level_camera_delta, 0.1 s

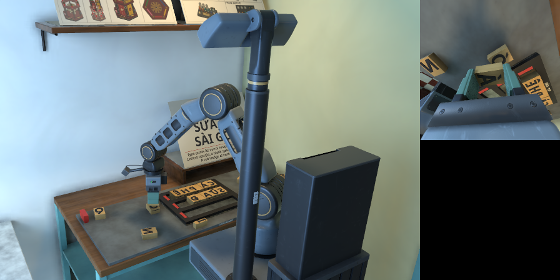R -184 701 1258, -3 100 3, -13 -4 99, 49. Base. Camera 790, 1 35 94, 100 -4 0

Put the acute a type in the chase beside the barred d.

R555503529503471499491 B500500500
